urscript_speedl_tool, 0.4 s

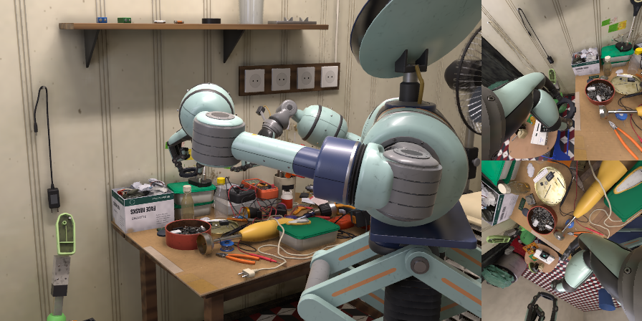R -20 369 1576, -81 11 -57, 9 99 6, 31, tips 15 15 124, 15 78 126, 6 43 74, -10 40 66. L -133 364 1428, 11 99 12, 85 -3 -53, 29, tips 15 -17 124, 15 -77 125, 6 -44 63, -10 -42 56. Camera 651, 0 23 97, 100 0 0

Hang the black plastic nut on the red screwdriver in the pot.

speedl(in_tool([-0.059, -0.025, 0.170, -0.09, -0.30, -0.03]), a=5) # right
rq_move(173) # right
set_thumb([0.000, 0.000, 0.000]) # right
set_index([0.000, 0.000, 0.000]) # right
set_middle([0.000, 0.000, 0.000]) # right
set_ring([0.000, 0.000, 0.000]) # right
speedl(in_tool([0.000, 0.000, 0.000, 0.00, 0.00, 0.00]), a=5) # left
rq_move(220) # left
set_thumb([0.000, 0.000, 0.000]) # left
set_index([0.000, 0.000, 0.000]) # left
set_middle([0.000, 0.000, 0.000]) # left
set_ring([0.000, 0.000, 0.000]) # left
